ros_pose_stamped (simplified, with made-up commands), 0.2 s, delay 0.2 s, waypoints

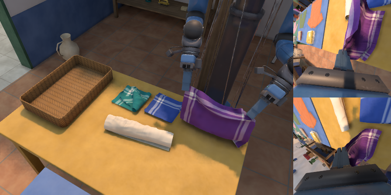R 527 -81 216, 63 23 -74, -76 -1 -65, 2. L 528 172 205, 61 -35 -72, -76 -1 -64, 2. Base. Camera 1152 73 810, -61 -32 -72, -48 88 2
right_pose: {position: {x: 0.5273, y: -0.0806, z: 0.2162}, orientation: {x: -0.690, y: 0.629, z: -0.164, w: 0.319}}
right_gripper: {position: 0.0017}
left_pose: {position: {x: 0.5277, y: 0.1719, z: 0.2048}, orientation: {x: -0.614, y: 0.694, z: -0.357, w: 0.122}}
left_gripper: {position: 0.0021}
base: {forward: 0.0000, left: 0.0000, turn_left: 0.000}

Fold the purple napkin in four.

right_pose: {position: {x: 0.5597, y: -0.0813, z: 0.1790}, orientation: {x: -0.689, y: 0.632, z: -0.162, w: 0.315}}
right_gripper: {position: 0.0000}
left_pose: {position: {x: 0.5630, y: 0.1722, z: 0.1682}, orientation: {x: -0.614, y: 0.696, z: -0.352, w: 0.122}}
left_gripper: {position: 0.0013}
base: {forward: 0.0004, left: -0.0003, turn_left: 0.000}
